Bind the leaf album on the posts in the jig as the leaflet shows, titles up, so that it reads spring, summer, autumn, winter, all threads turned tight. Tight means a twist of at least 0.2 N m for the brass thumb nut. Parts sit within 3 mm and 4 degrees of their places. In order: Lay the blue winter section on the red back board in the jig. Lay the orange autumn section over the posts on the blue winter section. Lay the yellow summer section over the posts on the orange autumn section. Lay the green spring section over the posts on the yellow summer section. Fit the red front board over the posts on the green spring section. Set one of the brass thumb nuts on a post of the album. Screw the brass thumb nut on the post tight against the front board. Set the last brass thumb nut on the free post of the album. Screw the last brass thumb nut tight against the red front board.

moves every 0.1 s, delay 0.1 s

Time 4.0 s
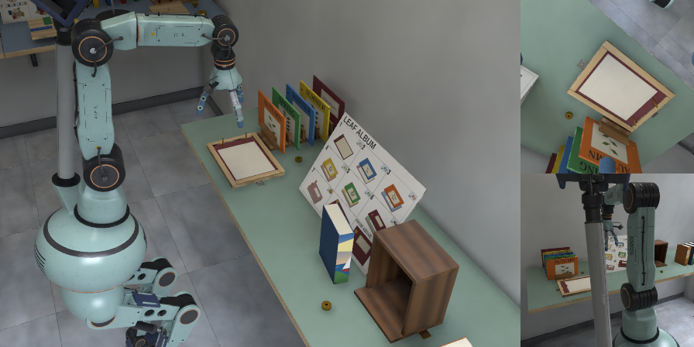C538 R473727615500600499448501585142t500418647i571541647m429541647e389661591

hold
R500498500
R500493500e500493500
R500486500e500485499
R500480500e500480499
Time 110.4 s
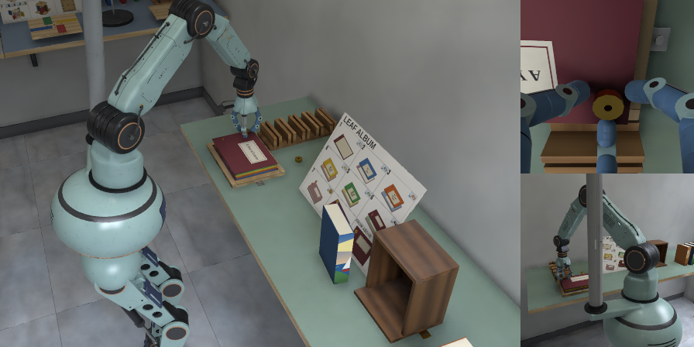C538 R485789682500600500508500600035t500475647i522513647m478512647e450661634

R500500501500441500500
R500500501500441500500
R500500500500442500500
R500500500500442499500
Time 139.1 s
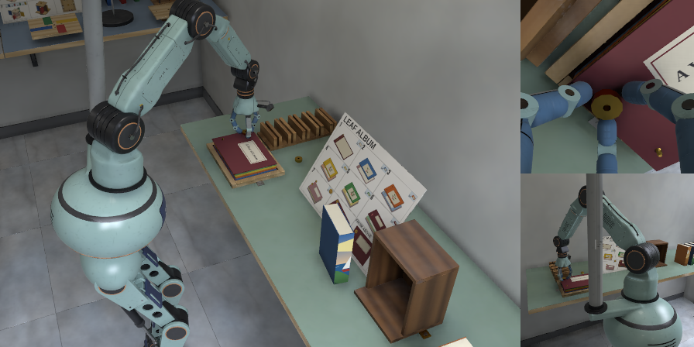C538 R485789682500600500427500431029t500478646i519511647m480511647e450662635

R500501500500513500500t500504500i496497500m504498500
R500501500500531500500t500502500i496498500m500499500
R500501500500549500500t500503499i495498498m504496498
R500501500500557500500t500510495i486495493m512491493
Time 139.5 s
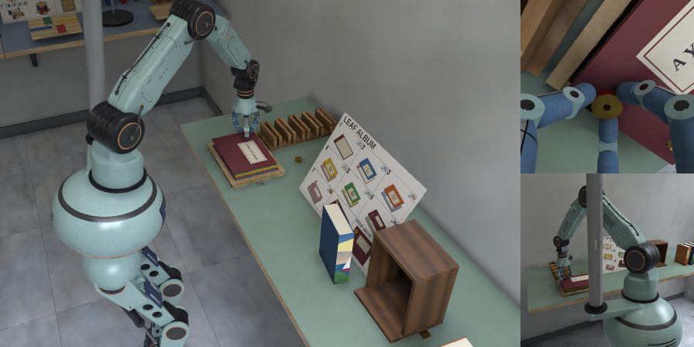C538 R485789682500600500413500451023t500480647i517508647m483511647e450662635

R500501501500559500500t500515492i479493488m520487488
R500500501500558500500t500515492i477494487m520485487
R500500501500558500500i476496488
R500500501500558500500i476497488m517483488
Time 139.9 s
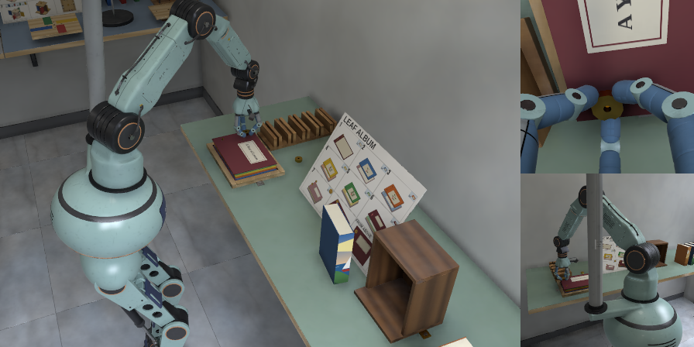C538 R485790682500600500406500535019t500483645i517504646m485512646e450662635

R500500501500558500500i475498488m517482488
R501500501500558500500i475499488m516481488
R501500501500556500500
R500500500500542500500i474501487m515480488
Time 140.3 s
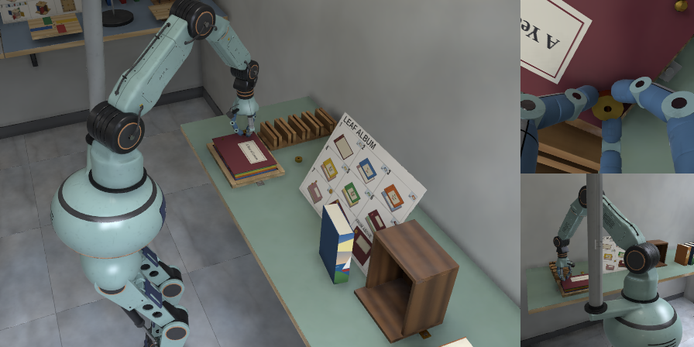C538 R485790682500600500467500594019t500483645i517503646m486513646e450662635

R500500500500500500500i473503487m514478488
Ri473504488m513475488
hold
Ri474504488m514475487
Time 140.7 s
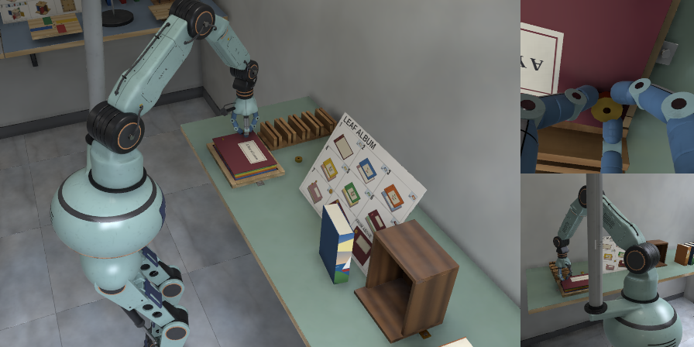C538 R484790682500600500487500599020t500483645i516503645m486514646e450662635

hold
hold
R502500499500502500500i482492490m514476487
R502500499500510500500t500517491i482490488m516475485
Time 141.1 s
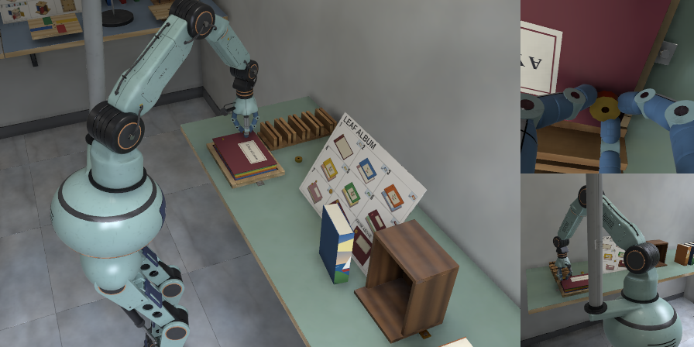C538 R484790682500600500486500599020t500482646i510513645m485513646e450662635

R502500499500517500500t500518491i481489488m516474485
R502500499500513500500
R503500499500506500500i481492489
R503500498m515473484
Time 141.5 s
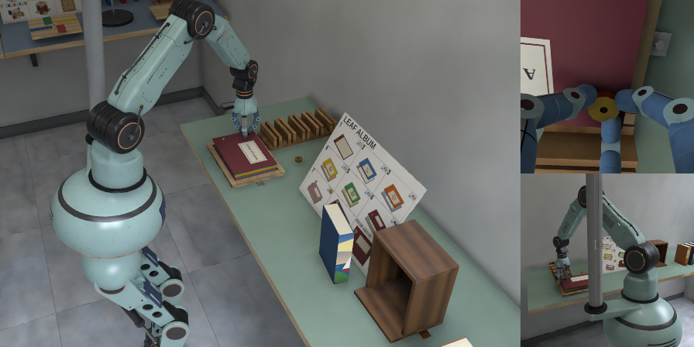C538 R484790682500600500503500600019t500481646i511509645m485513646e450662635

hold
R503500498500502500500
R503500498500511500500i482493490m515472484
R503500498500519500500
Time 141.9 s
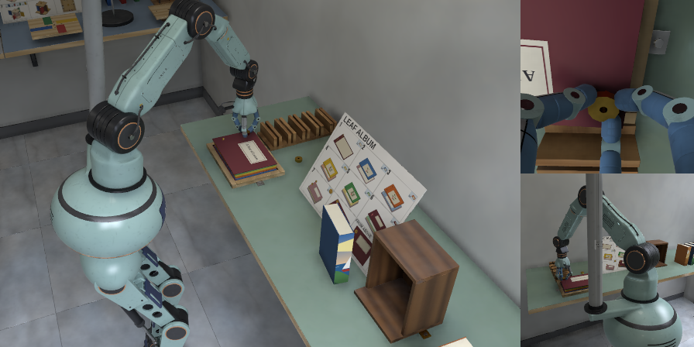C538 R484790682500600500506500600019t500481646i511509645m486513646e450662635

R502500497500514500500
R502500497500506500500t500519490
Ri477493487m520482485
hold
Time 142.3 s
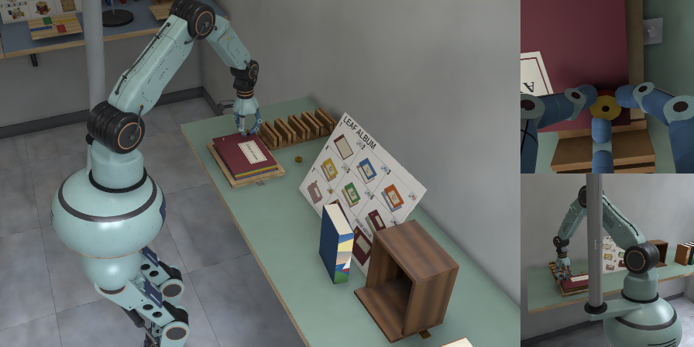C538 R485790682500600500524500597020t500482646i514508646m481505646e450662635

Rt500521489i474491484m525481482
R501501499499503500500t500523487i472489481m527481479
R501501499499506500500i471488481m528481479
R501500499500511500500
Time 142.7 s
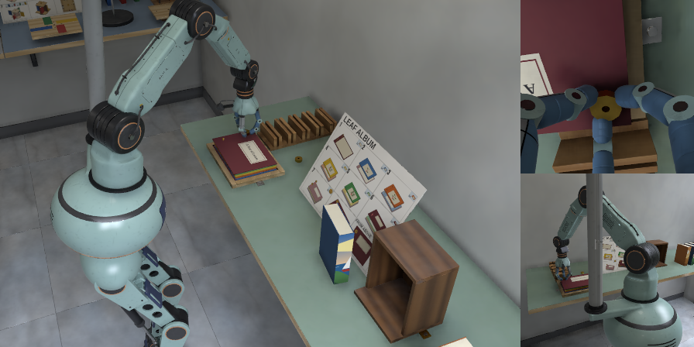C538 R485790682500600500526500597019t500482645i514508645m481505646e450662635

R501500499500514500500i471489481
R500500499500509500500
Rm528480479
hold
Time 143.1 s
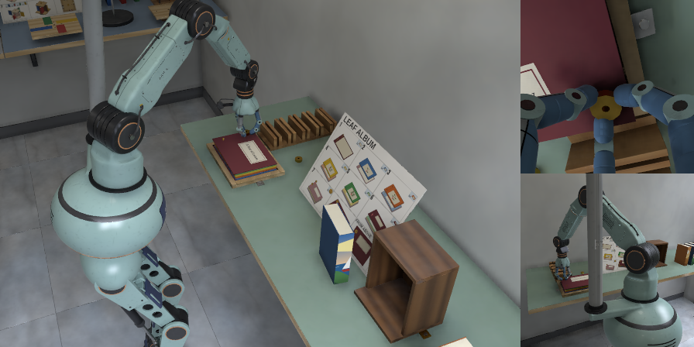C538 R485790682500600500540500592019t500482645i515507645m482507646e450662635

hold
Rt500512494i484494492m516489491
R501498499t500499500i499500500m500499500
R503493497500500500500t500498500i502501500m498501500
R508488495500497500500t500496500i503502500m496501500
R519485490500490500500t500489500i508506499m491505500
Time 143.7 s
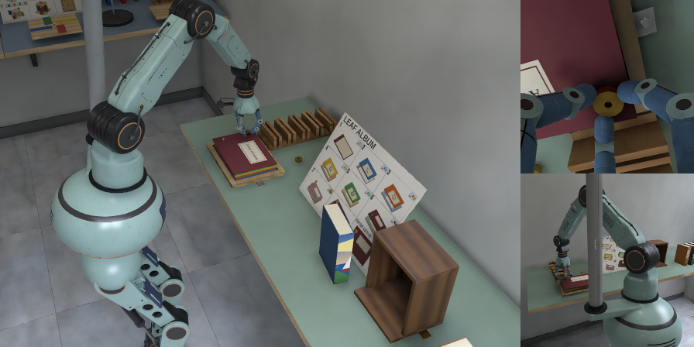C538 R485789682500600500539500592024t500481646i518508647m481508646e450661634

R531485483500484500500t500489501i509508499m492507500
R543489477500478500500i507506500
R550493473500473500500t500496500m498504500
R552498471499472500500t500498500
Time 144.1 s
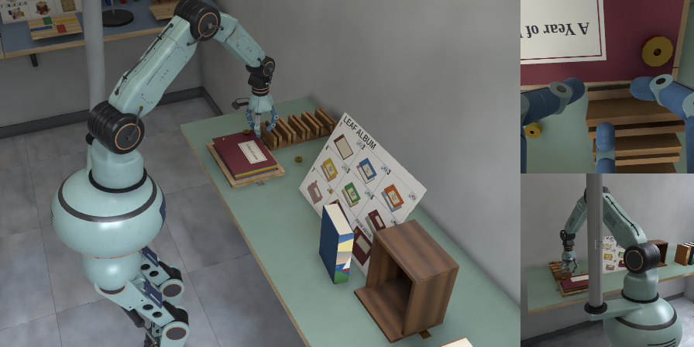C538 R501782673500600500512500599046t500470646i527515646m473514646e454660628

R552503471499472500500
R547510474500473499500
R539517478500475499500
R532522483500478499500
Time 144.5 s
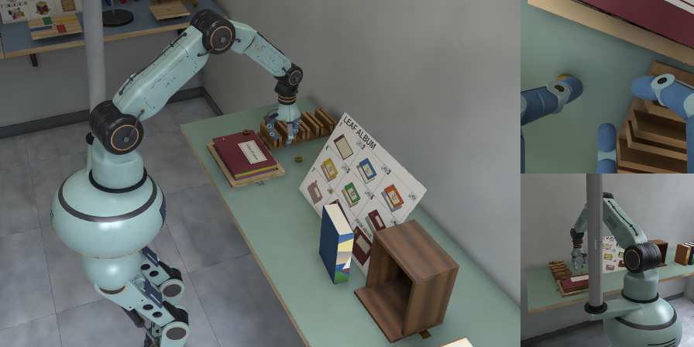C538 R522785661499600500472500596047t500468646i528516646m473515646e465667622

R525523486500482499500
R517518490500488499500
R510512494500492499500
R505506498
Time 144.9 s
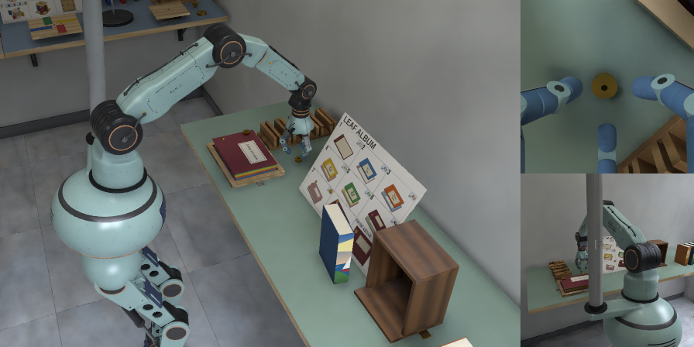C538 R532794656500600500450500586047t500468646i528516646m473515646e472677621

hold
hold
hold
R499505500t500504500i496498500m504498500
R499511500
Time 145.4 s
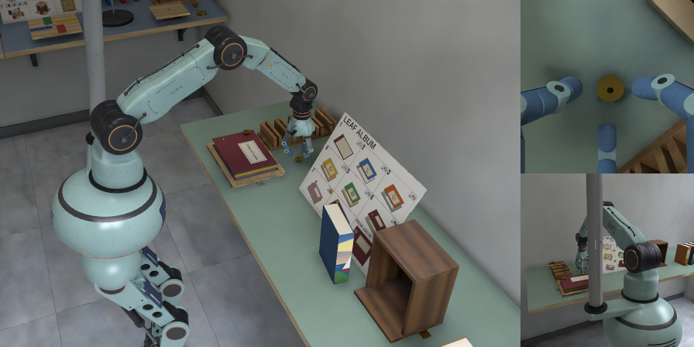C538 R532795655500600500448500585047t500468646i528516646m473515646e473678621

R500514500t500504500i496498500
R500513500t500504500i496498500m504498500
R500508500t500504500i496498500
R500504500t500504500i496498500m504498500
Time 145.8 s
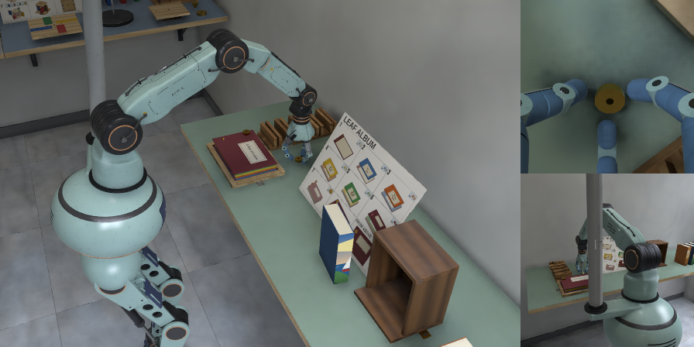C538 R532799655500600500448500586039t500473646i524514646m476513646e474681621

Rt500504500i496498500m504498500
Rt500504500i496498500
Rt500504500i496498500m504498500
R500499500t500504500i496497500m504498500
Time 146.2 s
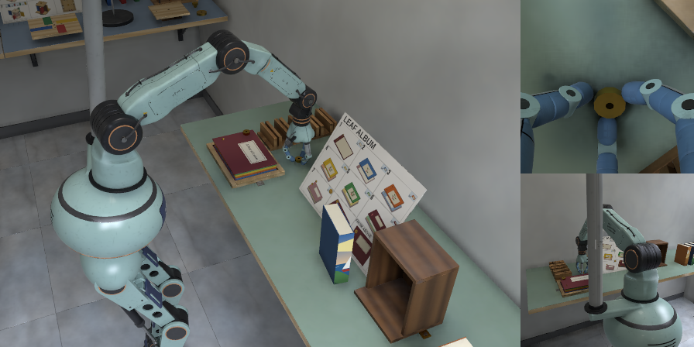C538 R532801655500600500448500586028t500478646i519511647m481511646e474682622

R500497500t500504500i496497500m504498500
R498494500500499500500t500500499i498499499m501499499
R493485502500496500500t500505497i492496495m507495496
R486476504500491500500t500511495i485492492m514492492
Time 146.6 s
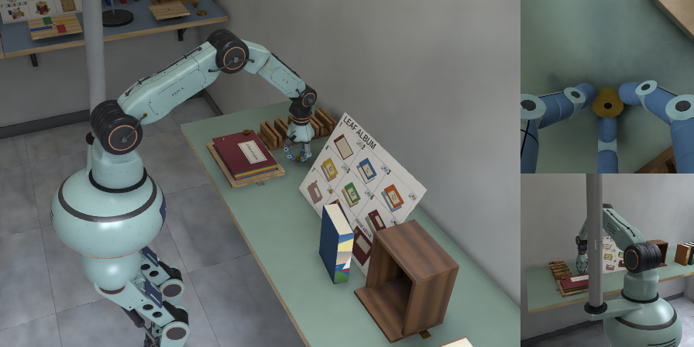C538 R532800655500600500448500585023t500481647i517510647m483510647e474681621

R474469507500484500500t500514494i483490490m517491490
R463467509500477500500
R454472512500473500500
R448480514499472501500m516492492
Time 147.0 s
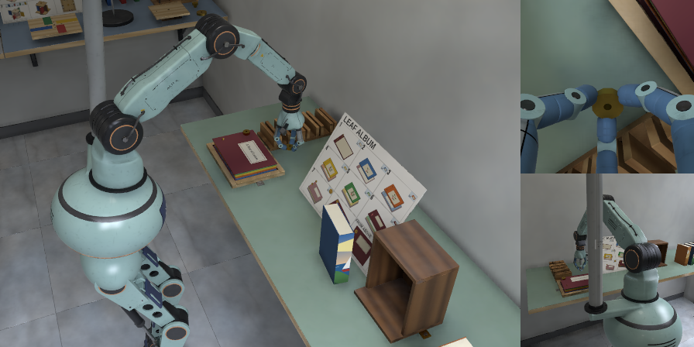C538 R524789658501600500433500574020t500482646i516509646m484509645e466668621

R442490515499471501500
R439497515500470501500
R441500515500471501500
R445501514500474501500
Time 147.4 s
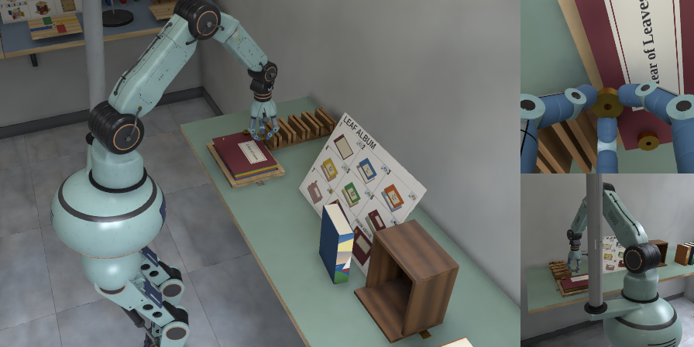C538 R500782664501600500408501539020t500482646i516509646m484509645e453656623

R456503511500479501500
R466504509500483500500
R474505507500487500500
R478505506500489501500
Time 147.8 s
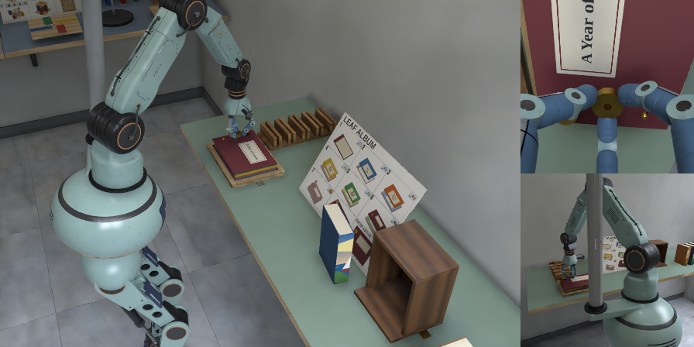C538 R478783669501600500400501504020t500482646i516509646m484509645e445651627

R479505505500490501500
R480505505500491501500
R485504504500493500500
R491502503500495500500
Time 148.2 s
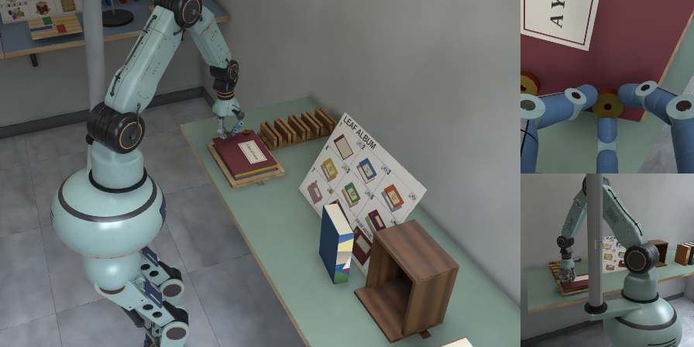C538 R468785672500600500401500487020t500482646i516509646m484509645e441651629

R496501501
hold
R500500500
hold
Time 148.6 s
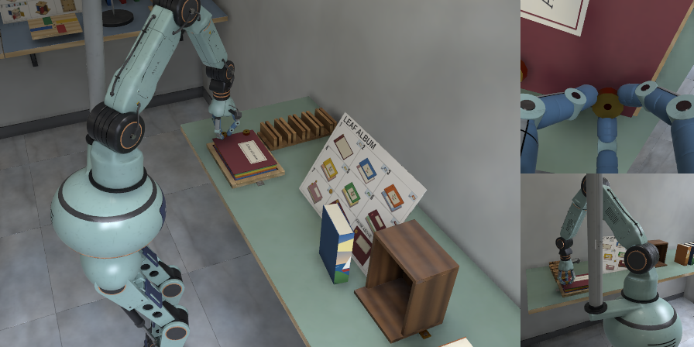C538 R465786673500600500402500480020t500482646i516509646m484509645e440651630

R500500500500499500500
R499502500500492500500
R498504501500484500500
R498503501500481500500
R500502501500484500500
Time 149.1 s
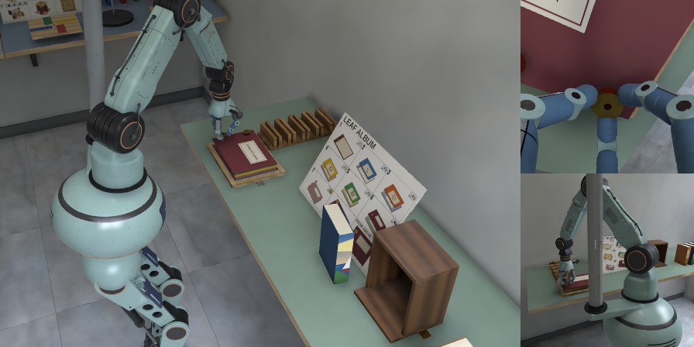C538 R464787673500600500405500469020t500482646i516509646m484509645e441652631

R500501500500499500500
R500501500500516500500
R500501500500534500500
R501501500500548500500
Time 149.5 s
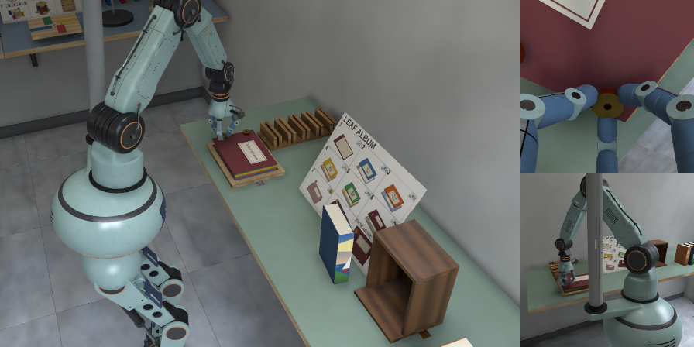C538 R464787673500600500406500467020t500482646i516509646m484509645e441652631

R501501500500553500500
R500501500500554500500
R500502500500554500500
R500502500500554500500
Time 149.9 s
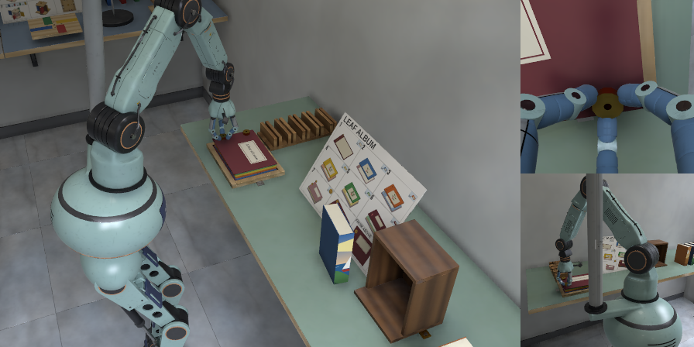C538 R464788673500600500409500541020t500482646i516509646m484509645e441652631

R500501500500554500500
R500501500500554500500
R500501499500554500500
R500501499500554500500
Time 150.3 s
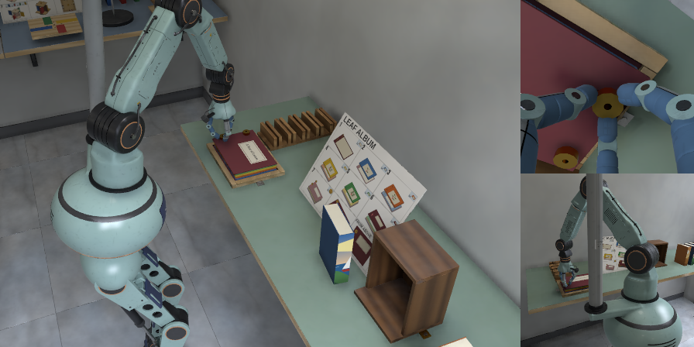C538 R464789673500600500458500591020t500482646i516509646m485509646e441653632

R500501500500554501500
R500501500500554501500
R499501500500554500500
R499502500500554500500
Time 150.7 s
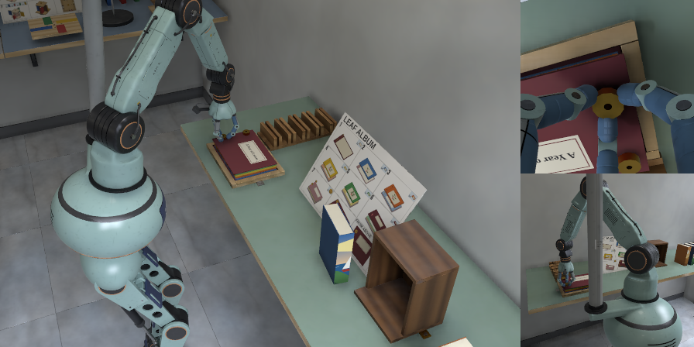C538 R465789673499600500538500593020t500482646i517509646m485509645e442653632

R500501500500554500500
R500501500500554500500
R499501501500554500500
R500501501500554500500i482492491m514491492
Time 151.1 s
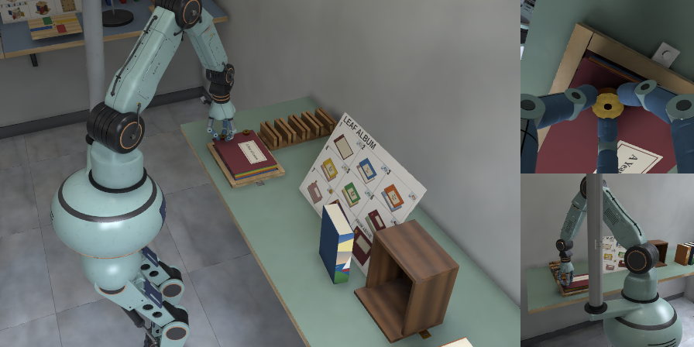C538 R464789673500600500593500536020t500482646i517508646m485509645e441653632

R500501501500554500500
R500501501500554500500
R500501501500554500500
R500501501500554500500
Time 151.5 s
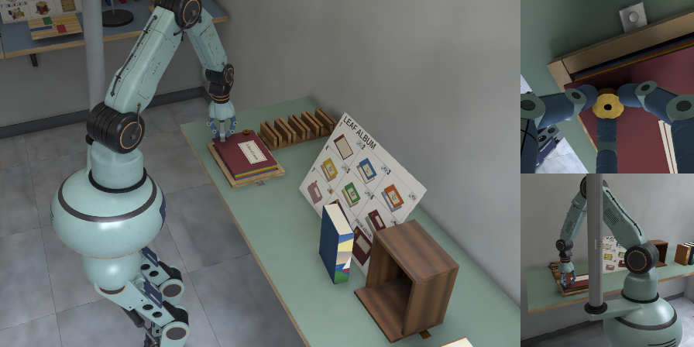C538 R464789673500600500590500457020t500482646i516509646m484509646e441653632

R500501500500554500500
R500501500500554500500
R500501500500554500500
R500501500500550500500
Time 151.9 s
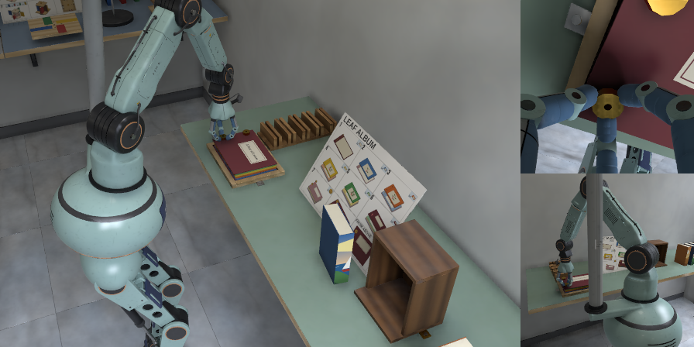C538 R464789673500600500520500402020t500482646i516509646m484508646e441653632

R501501500500531500500
R500501500500511500500
R500501500m516493492
hold
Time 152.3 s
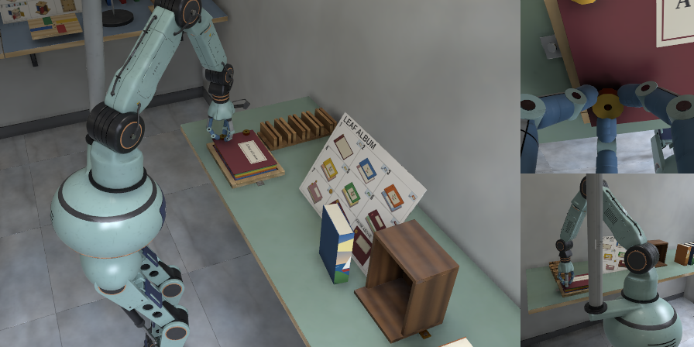C538 R464789673500600500472501404020t500482646i516509646m484508646e441653632

R500500500500499500500t500509495i487493493m512494494
R500499500500493500500t500503498i495497498m504498498
R500499500500485500500t500499500i501500500m499500500
R501499500500467500500t500497500i503501500m497501500
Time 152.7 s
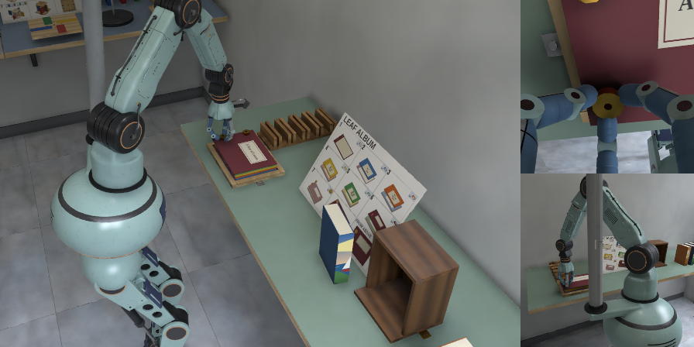C538 R464789673500600500475501403021t500482645i516510646m484509646e441653632

R500499500500450500500t500496500i504502500m497502500
R500500500500443500500
R500500500500441500500t500497500m498502500
R500500500500440500500i501501500m498501500
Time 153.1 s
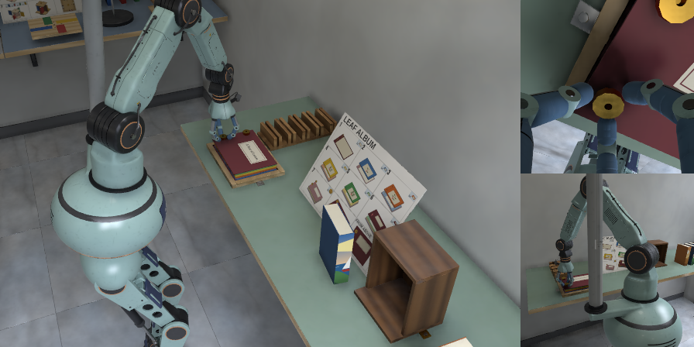C538 R464788673500600500549500413029t500478646i520512646m481511646e441652631

R500500500500441500500t500498501i501501500m498501500
R500500500500442500500m498501501
R500500500500441500500
R500500500500441500500t500499500i501500500
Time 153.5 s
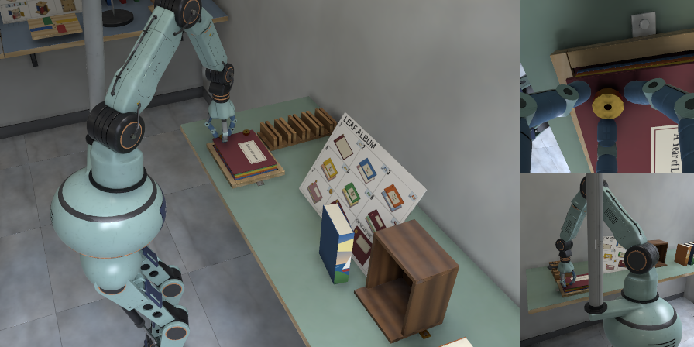C538 R464788673500600500599500484034t500475646i521513646m478512646e441653632

R500500500500441500500
R500500500500441500500
R500500500500440500500
R500500500500441500500
